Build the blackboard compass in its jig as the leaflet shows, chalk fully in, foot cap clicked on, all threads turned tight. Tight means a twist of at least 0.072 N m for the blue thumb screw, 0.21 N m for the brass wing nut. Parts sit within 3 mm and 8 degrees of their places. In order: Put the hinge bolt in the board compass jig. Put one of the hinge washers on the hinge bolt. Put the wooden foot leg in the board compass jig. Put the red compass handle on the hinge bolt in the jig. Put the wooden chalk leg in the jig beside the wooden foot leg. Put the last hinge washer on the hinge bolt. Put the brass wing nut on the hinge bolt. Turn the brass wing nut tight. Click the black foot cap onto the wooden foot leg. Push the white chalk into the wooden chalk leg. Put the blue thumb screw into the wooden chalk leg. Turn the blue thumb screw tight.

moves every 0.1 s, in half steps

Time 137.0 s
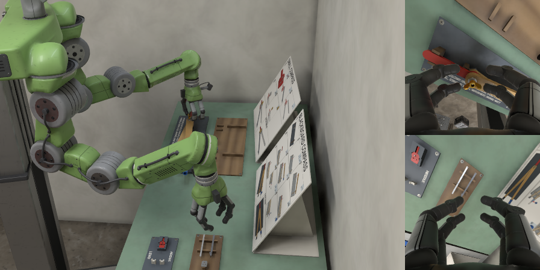C531 R499726519511599509588486546029t518477647i518522647m482522647r482477647e424695536 L480745706500600499549499413040t518528631i518472631m482472631r482527630e415683665

L485498512500384500500e495502502
L484500509500390500500e494500500
L488500504500428500500
hold
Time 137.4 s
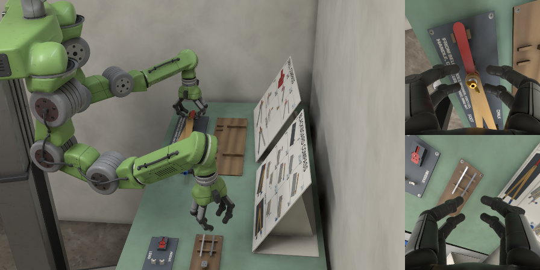C531 R499726519511599509588486546029t518477647i518522647m482522647r482477647e424695536 L478745708501600499594499466040t518528631i518472631m482472631r482527630e413683665

hold
hold
Lt500493500i500505500m500505500r500495500
L498498499500500500500
Li500505500m500505500
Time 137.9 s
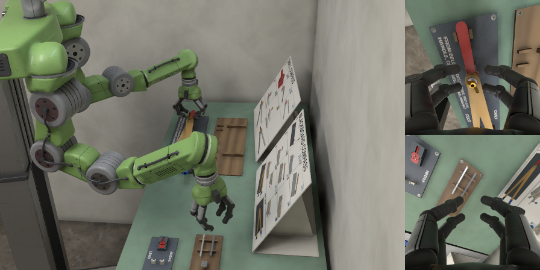C531 R499726519511599509588486546029t518477647i518522647m482522647r482477647e424695536 L478745708501600499595499467032t518524631i518475631m482475631r482524630e413683665

Li500505500m500505500r500495500
Li500505500m500505500r500495500
Lt500499500i500505500m500505500
Lt500498500i500505500m500505500r500495500
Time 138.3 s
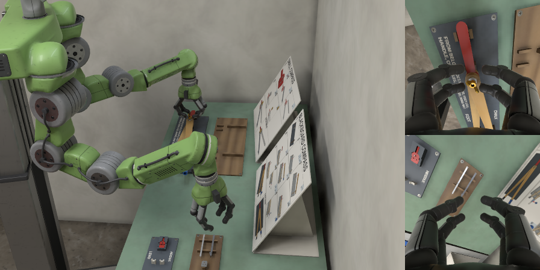C531 R499726519511599509588486546029t518477647i518522647m482522647r482477647e424695536 L478745708501600499595499468025t518521631i518481630m482481631r482519630e413683665

Lt500497500i500505500m500505500r500495500
Lt500496500i500505500m500505500
Lt500496500i500505500m500505500r500495500
Lt500496500i500505500m500505500r500495500
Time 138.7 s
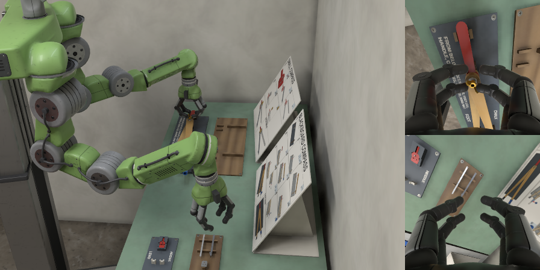C531 R499726519511599509588486546029t518477647i518522647m482522647r482477647e424695536 L478745708501600499595499467015t518517631i518486631m482486631r482514630e413683665

Lt500496500i500505500m500505500
L498500499t500496500i500505500m500502500r500500501
Lt500496500i500505500m500500499r500501500
Lt500496500i500505500m500500499r500500499
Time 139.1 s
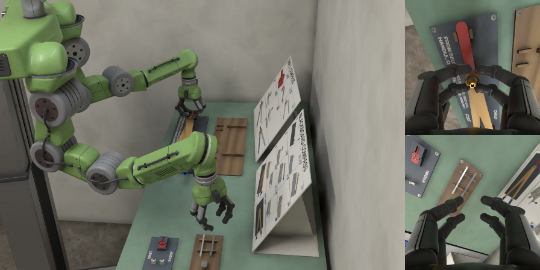C531 R498726519511599509588486546029t518477647i518522647m482522647r482477647e424695536 L478745708501600499595499468005t518512631i518492631m482488631r482513631e413683665

Lt500495500i500504500
Lt500495500
Lt500496500
Lt500495499
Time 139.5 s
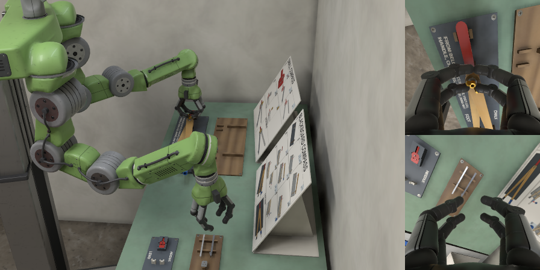C531 R499726519511599509588486546029t518477647i518522647m482522647r482477647e424695536 L478745708501600499595499468000t518508631i518494631m482488630r482513630e413683665

Lt500499498i500504498m500503499r500497499
hold
Lt500499498i500506497m500504498r500496498
Lm500504499
Li500504498
L503498499500524500500r500496499
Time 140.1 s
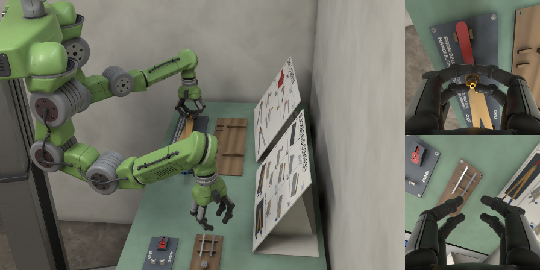C531 R499726519511599509588486546029t518477647i518522647m482522647r482477647e424695536 L478745708501600499594499466000t518508631i518496631m482489630r482513630e413683665

L508498494500570500500
L512500489502604501500t500498499i500503498
L512500485503616499500r500496498
L508500484501618498500
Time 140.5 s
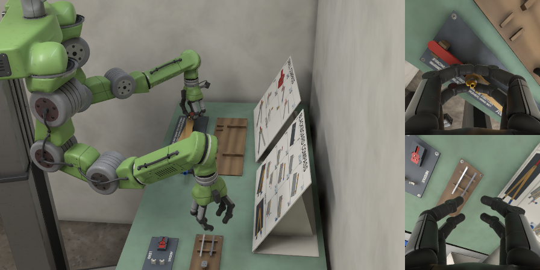C531 R499726519511599509588486546029t518477647i518522647m482522647r482477647e424695536 L480745706500600500549500413000t518508631i518496631m482489631r482513631e415685664

L504500482500618500500e502524494
L500500481500618500500t500499499
L496500480500618500500
L493500483500618500500
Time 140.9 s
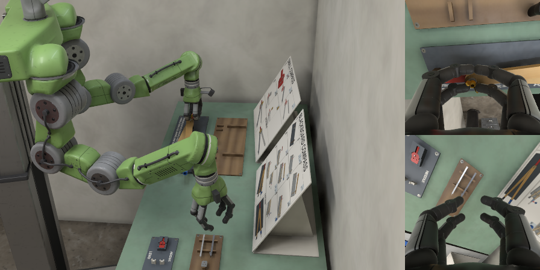C531 R499726519511599509588486546029t518477647i518522647m482522647r482477647e425695535 L481745702500600500468500405000t518509631i518496630m482489631r482513631e415689663

L491500484500620500500i500502498
L486500487500618500500
L483500488500618500500
L482502492500618500500
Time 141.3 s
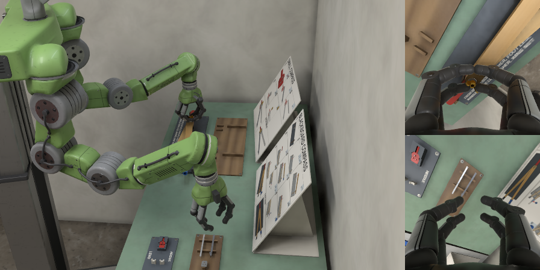C531 R499726519511599509588486546029t518477647i518522647m482522647r482477647e424695535 L478745699501600501408501461000t518509630i518496630m482489631r482513631e412693661

L480502495500618500500
L481500500500618500500
L480500504499618502500
L483500507499618502500
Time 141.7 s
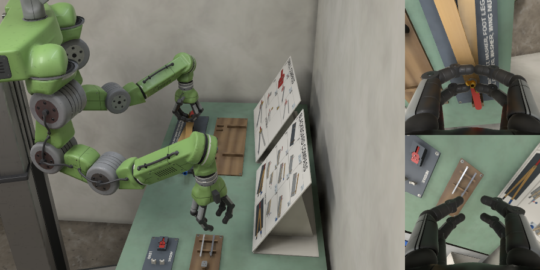C531 R498726519511599509588486546029t518477647i518522647m482522647r482477647e425695535 L475745699501600500409501542000t518509630i518496630m482489631r482513631e410697660

L483502511500616500500
L487502514500618500500
L488500515500618500500
L492500516502618501500
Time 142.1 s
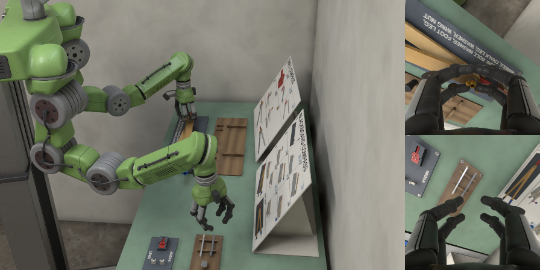C531 R498726519511599509588486546029t518477647i518522647m482522647r482477647e425695535 L472745702501600499470501595000t518509630i518496630m482489631r482513631e409701661

L496502518502618501500
L500502519500618500500
L502500518500618500500
L507500515500618500500
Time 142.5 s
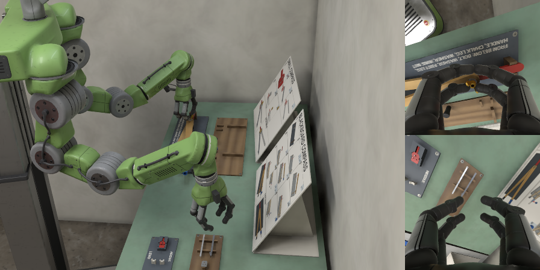C531 R498726519511599509588486546029t518477647i518522647m482522647r482477647e425695535 L473745706501600499551500586000t518509630i518496630m482489630r482513631e411703664

L510500514503618499500
L513500511503618499500
L514500507503618499500
L516500503500618500500
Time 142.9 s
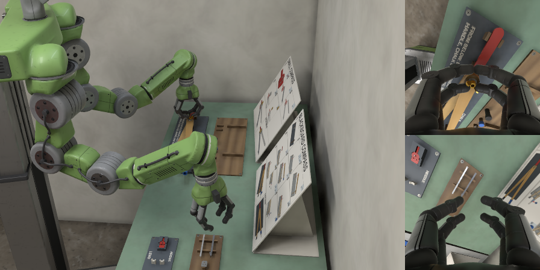C531 R498726519511599509588486546029t518477647i518522647m482522647r482477647e425695536 L476745708501600499598500520000t518509630i518496630m482489630r482513631e415706666

L517500500500618500500
L513500498501592498500
L505500498501548498500
hold
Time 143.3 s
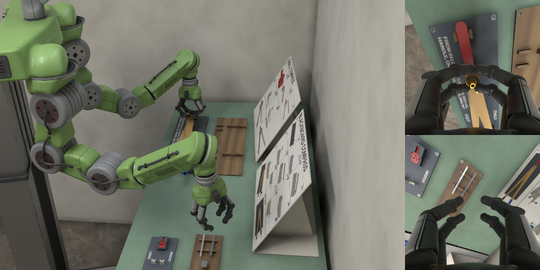C531 R499726519511599509588486546029t518477647i518522647m482522647r482477647e425695536 L478745708500600499594499467000t518509630i518496630m482489630r482513631e417707667

hold
Lt500499499i500502499
Lt500504500i500496500m500499500r500501499
Lt500514501i500484501m500490500r500509500
Lt500519501i500476501m500484501r500514500
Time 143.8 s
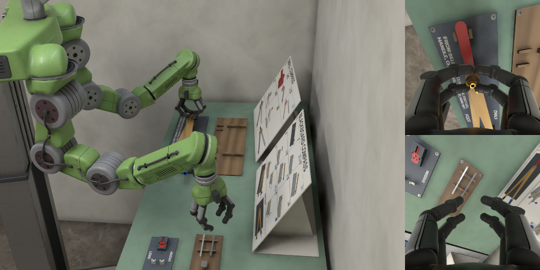C531 R498726519511599509588486546029t518477647i518522647m482522647r482477647e425695535 L478745708500600499594499467000t518510630i518494630m482489630r482513630e417707667

Lt500517501m500484500r500514500
Lt500509501i500487500m500490500
Lr500504500
hold
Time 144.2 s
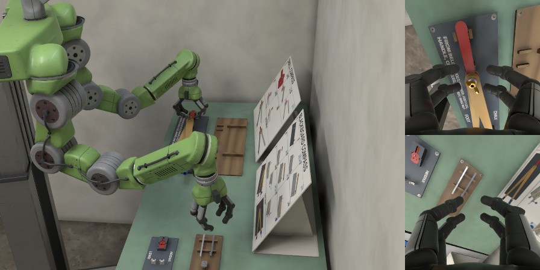C531 R499726519511599509588486546029t518477647i518522647m482522647r482477647e424695535 L478745708500600499595499468042t518529632i518472631m482472630r482528630e417707667

L498498499500492500500t500499499i500500499
L491498501500454500500
L485500501500412500500i500501500
L480500497500388500500
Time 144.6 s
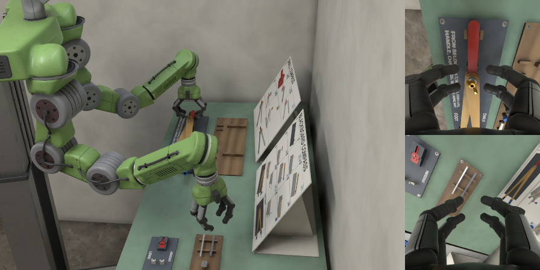C531 R499726519511599509588486546029t518477647i518522647m482522647r482477647e424695535 L477745708501600499600499498041t518528631i518472630m482472631r482528631e416706667

L481498494500382500500
L482498492500382500500
L483500488499382502500
L488500485497384501500
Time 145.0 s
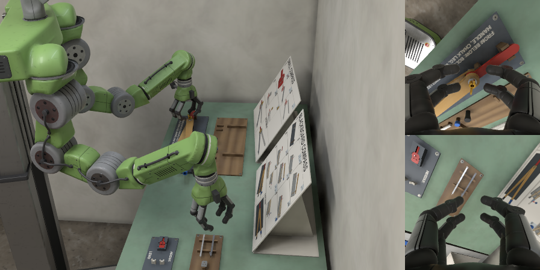C531 R498726519511599509588486546029t518477647i518522647m482522647r482477647e425695535 L473745706501600500568500573040t518528631i518472631m482472631r482528631e412704664

L491500484498384499500
L493498483500382500500
L496498482500382500500
L502498482500382500500e497484490
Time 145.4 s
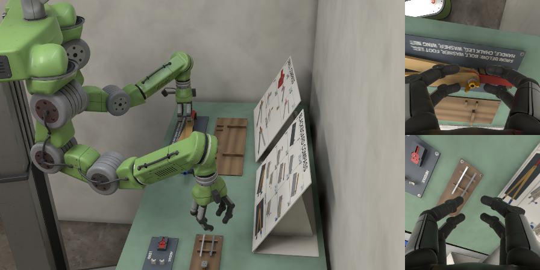C531 R499726519511599509588486546029t518477647i518522647m482522647r482477647e425695535 L472745703501600500492500600040t518528631i518472631m482472631r482528631e409700661

L504500482498382499500e500488494
L509500486498384499500
L510500489498382499500
L512498489498382499500
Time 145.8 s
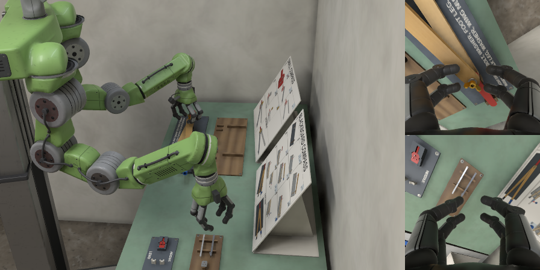C531 R499726519511599509588486546029t518477647i518522647m482522647r482477647e424695536 L474745700501600500420501561040t518528631i518472631m482472631r482528631e409697660

L513498492498382499500
L516498497500382500500
L516498501500382500500
L516498503500382500500
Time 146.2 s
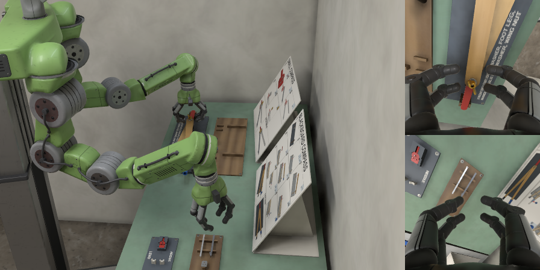C531 R498726519511599509588486546029t518477647i518522647m482522647r482477647e424695536 L477745699500600500402500481040t518528631i518472631m482472631r482528631e411691660

L514498507498382499500e516484510
L511498510498384499500
L510498514500382500500
L505498516500382500500
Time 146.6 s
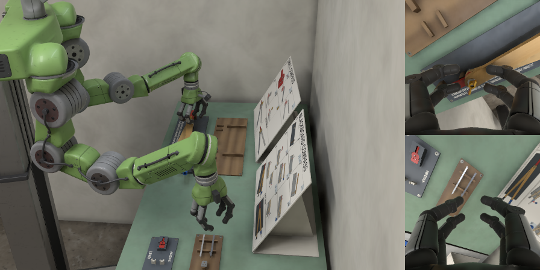C531 R499726519511599509588486546029t518477647i518522647m482522647r482477647e424695536 L480745701500600499448499414040t518528631i518472631m482472631r482528631e414687662

L502498518501382498500
L499498516501384498500
L496496518500382500500e504486508
L492498516500382500500e502498507
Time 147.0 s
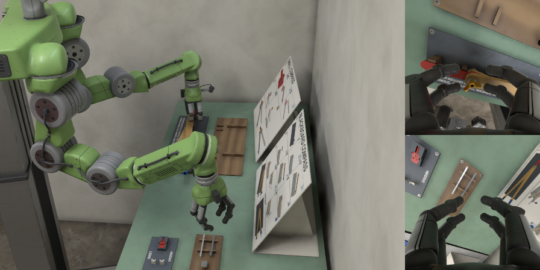C531 R498726519511599509588486546029t518477647i518522647m482522647r482477647e424695536 L481745705500600499529499404040t518528631i518472631m482472631r482528631e415683664

L488500515500382500500e498500506
L486500510500384500500e495500502
L485498507500390500500e493500502
L488498504500428500500
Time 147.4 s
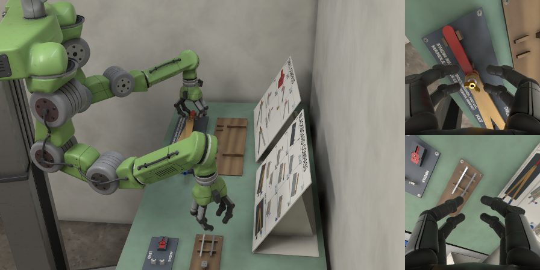C531 R499726519511599509588486546029t518477647i518522647m482522647r482477647e424695536 L479745707501600499590499456040t518528631i518472631m482472631r482528631e414683665

hold
L498500499500496500500
hold
Lt500497500i500503500m500503500r500497500
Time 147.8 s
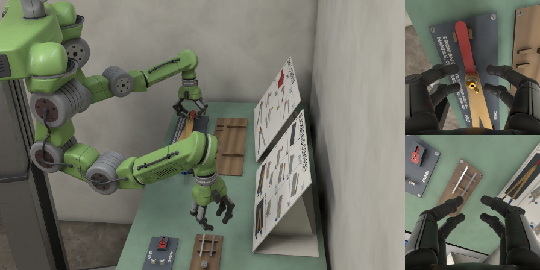C531 R499726519511599509588486546029t518477647i518522647m482522647r482477647e424695536 L478745708501600499595499468040t518528631i518472631m482472631r482528631e414683665

Lt500495500i500505500m500505500r500495500
L497498501500500500500i500505500
Lt500497499i500505500m500505500r500495500
L498498499t500498499i500505500m500505500r500495500
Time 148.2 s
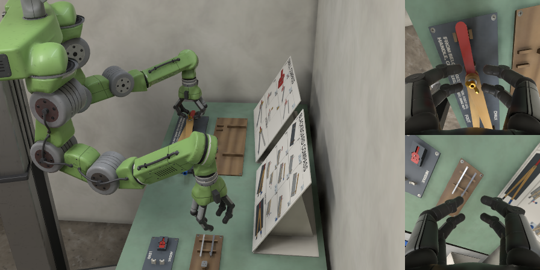C531 R499726519511599509588486546029t518477647i518522647m482522647r482477647e424695536 L478745708501600499595499468031t518524631i518477631m482477630r482523631e414683665

Lt500498500i500505500m500505500r500495500
Lt500497500i500505500m500505500r500495500
Lt500497500i500505500m500505500r500495500
Lt500496500i500505500m500505500r500495500
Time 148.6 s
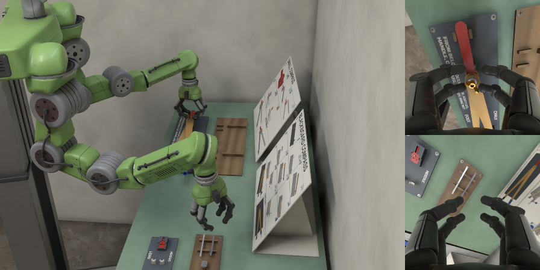C531 R499726519511599509588486546029t518477647i518522647m482522647r482477647e424695536 L478745708501600499595499468023t518521631i518482631m482482630r482518631e414683665

Lt500496500i500505500m500505500r500495500
Lt500496500i500505500m500505500r500495500
Lt500496500i500505500m500505500r500495500
Lt500496500i500505500m500502500r500500499
